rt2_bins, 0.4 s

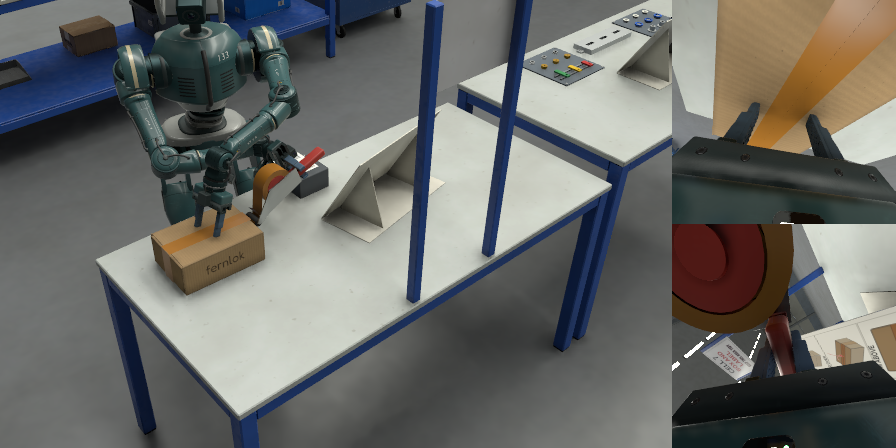R 483 195 194, 93 36 2, -10 33 -94, 22. L 565 -117 122, 18 -30 -94, 84 53 -1, 66. Base. Camera 2353 -360 1468, -75 27 -60, 34 94 -1

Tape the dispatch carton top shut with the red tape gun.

0 130 126 127 128 128 128 253 128 128 128 128 128 128 103 128 128 128
